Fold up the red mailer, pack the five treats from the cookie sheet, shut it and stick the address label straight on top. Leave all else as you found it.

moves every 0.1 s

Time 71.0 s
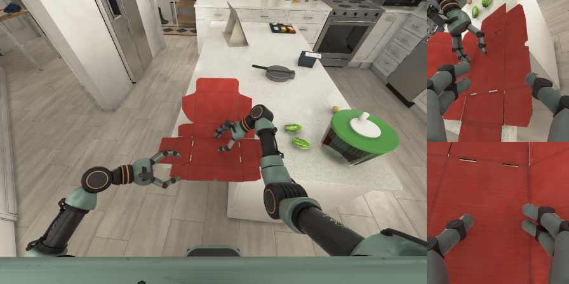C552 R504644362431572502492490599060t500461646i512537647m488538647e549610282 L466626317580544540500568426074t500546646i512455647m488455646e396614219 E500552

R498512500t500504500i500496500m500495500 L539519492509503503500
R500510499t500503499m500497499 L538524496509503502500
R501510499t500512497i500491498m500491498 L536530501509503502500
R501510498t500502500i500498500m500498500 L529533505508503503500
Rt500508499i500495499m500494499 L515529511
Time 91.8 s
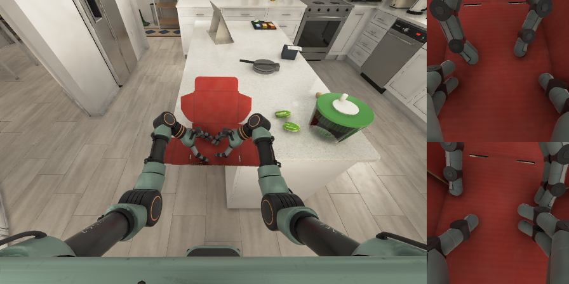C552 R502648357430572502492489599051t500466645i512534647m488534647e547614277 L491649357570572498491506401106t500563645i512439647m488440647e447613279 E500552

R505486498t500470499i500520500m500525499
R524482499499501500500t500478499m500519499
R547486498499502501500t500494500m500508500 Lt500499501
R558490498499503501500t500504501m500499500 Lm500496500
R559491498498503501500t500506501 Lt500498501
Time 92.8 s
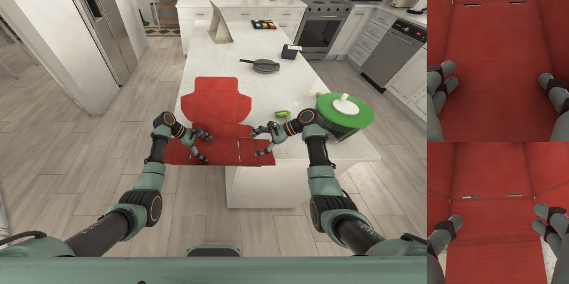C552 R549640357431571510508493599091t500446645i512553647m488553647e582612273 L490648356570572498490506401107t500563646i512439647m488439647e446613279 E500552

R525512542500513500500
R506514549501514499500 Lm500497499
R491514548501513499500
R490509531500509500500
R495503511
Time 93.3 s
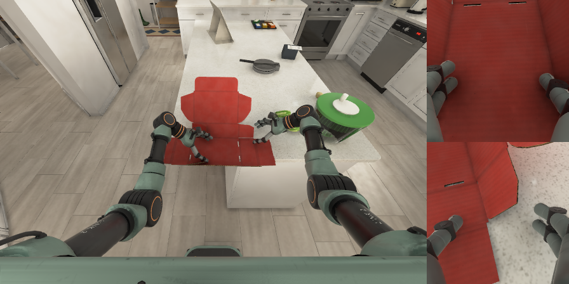C552 R553646379434571525529494595091t500446645i512553647m488553647e579603286 L491649356570572498490506401107t500563645i512439647m488439646e447613278 E500552

R499501501501501499500 Lt500497501
hold
R499500500
R501498500
R500497499501499500500 Lm500498500
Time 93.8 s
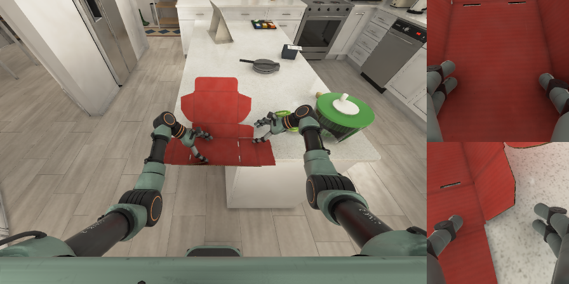C552 R553646379435571526530493595091t500446645i512553647m488553647e578604286 L491649356570572497490506401107t500563645i512439647m488438646e446613279 E500552

R486501495501494500500
R471505490500489500500 Lt500497502
R477501484500489500500
R493495478500491500500
R502493475500492500500
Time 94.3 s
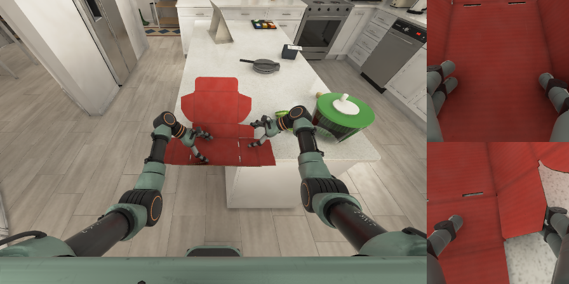C552 R545645372432571516515492599091t500446645i512554647m488553647e576607283 L491648356570572497490506401107t500563646i512439647m488439646e447613278 E500552

R502493474499491500500i500499500 Lm500498500
R495493469499490501500
R486493466500490501500 Lt500496501
R476496470500491500500i500497500
R470499480499493500500i500496501 Lt500496500
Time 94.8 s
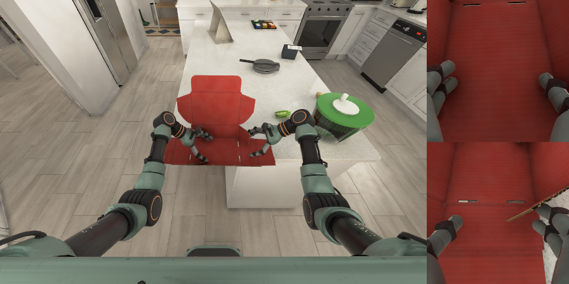C552 R540642356430571505499492600092t500446645i512556646m488553647e575613275 L490648356569572497490506401107t500562646i512439647m488438646e446613279 E500552

R468501492 L501509499m500499501
R470502502i500496501
R471502506
R474502506
R484501504
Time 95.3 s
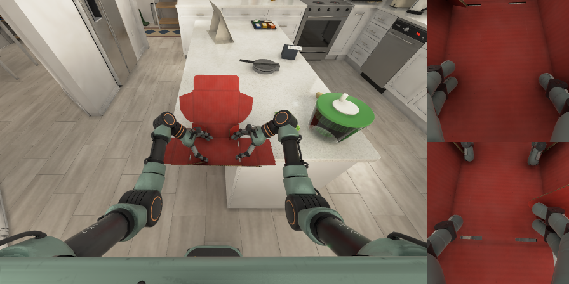C552 R524643355430571502495493600089t500446645i512551647m488553647e563615276 L491648356570572498490506401107t500563645i512439647m488439647e446613279 E500552

R498500501i500501500 Lm500499500
R520499498
R538498496i500502499
R546497496 Lt500496501
R547497496
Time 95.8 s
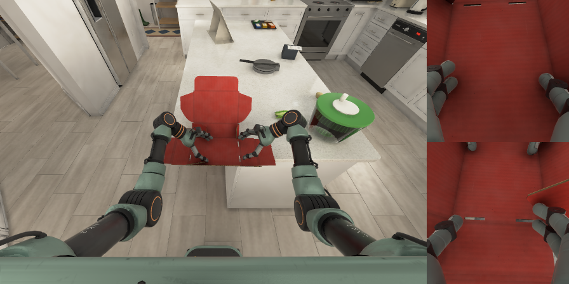C552 R533642354430571502495492600090t500446645i512552647m488553647e572614275 L491648356570572498490506401107t500563645i512439647m488439647e446613279 E500552

R546497496i500501500 Lm500500499
R542497496
R526498497
hold
Lt500495502
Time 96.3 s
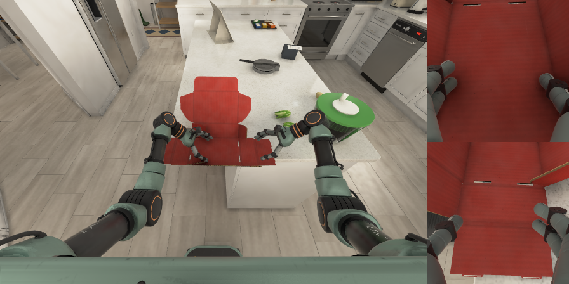C552 R552641352430571502495492600090t500446645i512553646m488553647e584611273 L490649356570572497490506401107t500563645i512439647m488438646e446613279 E500552

Lm500500501
hold
hold
R500501501 Lt500495501
hold
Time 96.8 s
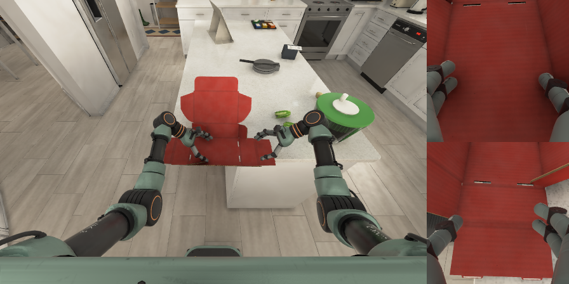C552 R552641352430571502495493600090t500446645i512553646m488553647e584611273 L491648356570572497490506401107t500562646i512439647m488438646e446613279 E500552

Lm500501501
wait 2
R512500493500506500500t500492500i500508500m500508500
R523500484500512500500t500488500i500513500m500513500
R523500476501514500500t500489500 Lt500494501
R516500471501514500500t500493500
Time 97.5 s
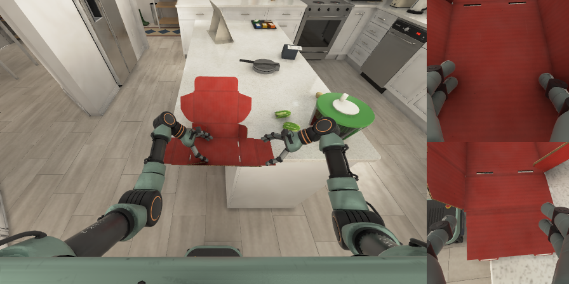C552 R559641346431571512509492599111t500436646i512564647m488564647e594613261 L490648356570572498490506401107t500563646i512439647m488439647e446613279 E500552

R505500469500513501500
R496500470500513501500
R487501483500510501500
R480504497500506501500 Lm500502500
R476505505499504501500
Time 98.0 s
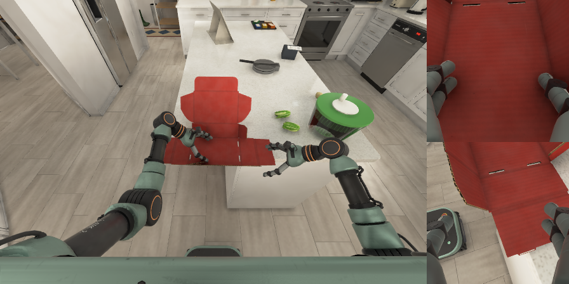C552 R556642336434571527530491595116t500432646i512566647m488566647e601614243 L490649357569572497490506401107t500562646i512439647m488438647e446613280 E500552

R478505506499504500500
R486501513500502500500 Lt500495501
R495498520500499500500 Lm500502501
R498497524500497500500 Lt500494501
R497497524500497500500
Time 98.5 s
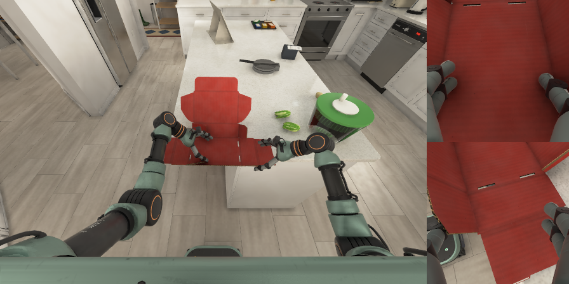C552 R550642343435571527531492595116t500432645i512566647m488566647e590618251 L491649357570572497490506401107t500562645i512439647m488438646e446613279 E500552

R493497520500494499500
R488497518500490499500
R485497518500489500500t500501500 Lm500503501
R483498517500489500500
R473499515500486500500
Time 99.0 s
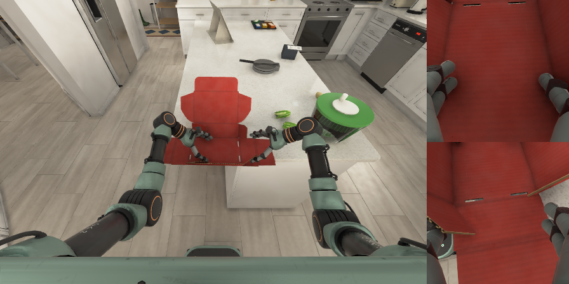C552 R543641353431571515514492599117t500431645i512566647m488566647e580616267 L490649356570572497490506401107t500562645i512439647m488438646e446613279 E500552

R463501512500484500500t500502501
R457504507500488500500
R457506502500495499500t500502501
R456507500500498499500 Lm500503501
R459507500t500502500
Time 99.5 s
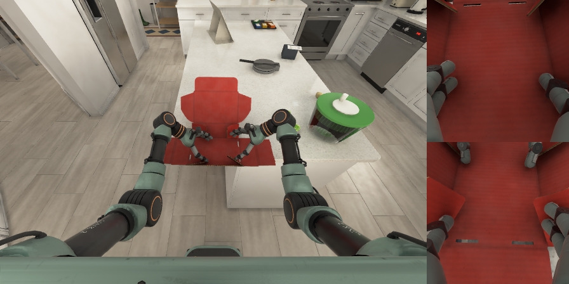C552 R522643356430571502496493600115t500434646i512566646m488566647e561614277 L491649356570572498490506401107t500563645i512439647m488438646e446613279 E500552

R472511498499501499500 Lt500493501
R490513497499502499500
R516505498t500499500
R538494499500500500500t500498499 Lt500493502m500504501
R548489500501499501500 L501509499500499501500
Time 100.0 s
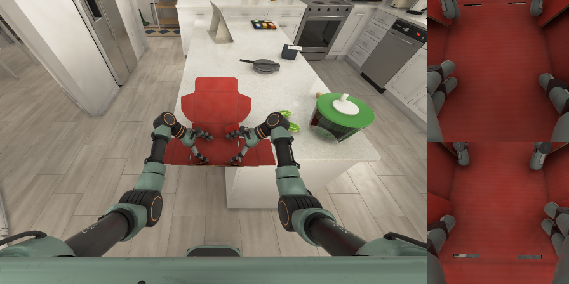C552 R522646355431572502497493600114t500435646i512566646m488566647e561615275 L491649356570572498490506401107t500562645i512439647m488438646e447613279 E500552

R550489500501498502500t500497499m500501500
R552490499t500498500
R552491499t500499500
R532494500
hold
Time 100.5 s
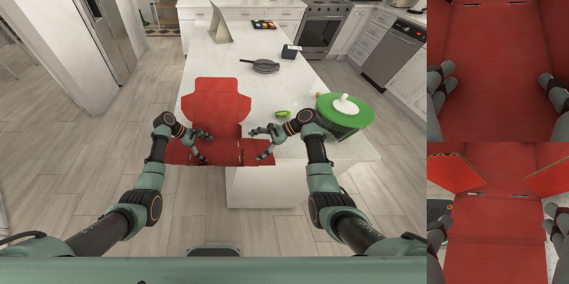C552 R547641355429571502495492600117t500432645i512566646m488567647e580611276 L490649356569572497490506401107t500563646i512439647m488439646e446613279 E500552

R500500500
hold
Lm500504501
Rt500502500i500499500m500499500
R509502490501506504500t500510500i500490500m500491500
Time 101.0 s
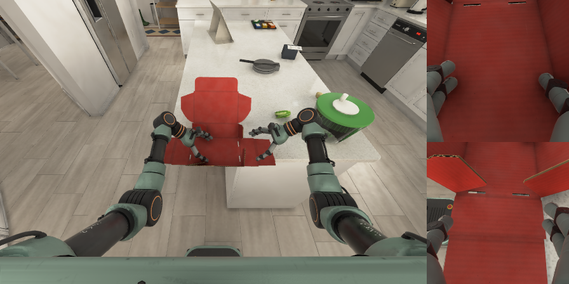C552 R547640354429570503496492600115t500433645i512565646m488566647e580611276 L491648356570572497490506401107t500563646i512439647m488439646e446613279 E500552

R524503474503514510500t500512500i500488500m500488500 Lt500492501m500505501
R528504461503518515500t500510500i500488500m500488500
R518504455503518516500t500507500i500488500m500488500
R508507452503517517500i500488500m500488500 Lm500505502
R502510451502516518500t500505500i500488500m500488500
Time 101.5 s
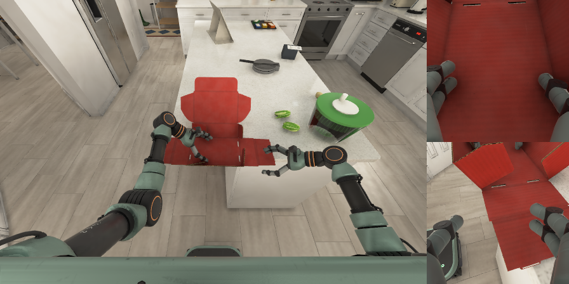C552 R556643333418549530529490595083t500447645i512547646m488547647e603613240 L490649356569572497490506401107t500562645i512439647m488438646e446613279 E500552

R498515452502516519500t500506500i500488500m500488500
R492526459502517520500t500508500i500488500m500488500
R489533468502516519500t500509500i500495500m500495500 Lm500506501
R492522483501509511500t500509500i500495500m500495500 Lt500493502
R497507496500503504500t500509500m500497500
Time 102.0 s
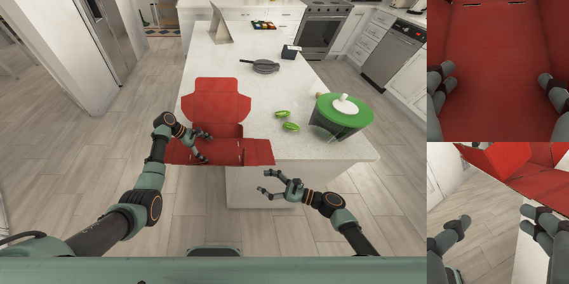C552 R553654317418525551552499585060t500458645i512535647m488536647e603611214 L491649357570572498490506401106t500562645i512439647m488438647e446613279 E500552

R500501501t500501500i500498500m500498500 Lm500507501
Rt500508499i500492499m500491499
Rt500505500i500499500m500499500
hold
R499507503501500502500
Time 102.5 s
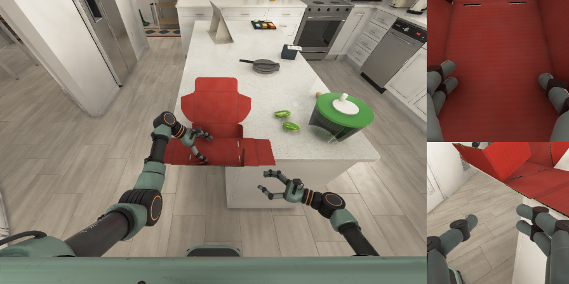C552 R553654317417524551552500585049t500465645i512532646m488532647e603611214 L491649357569572498490506401107t500562646i512439647m488439647e446613279 E500552

R496518508503499505500
R495518514503499506500
R496509518
R498502520 Lt500492501
R499500521
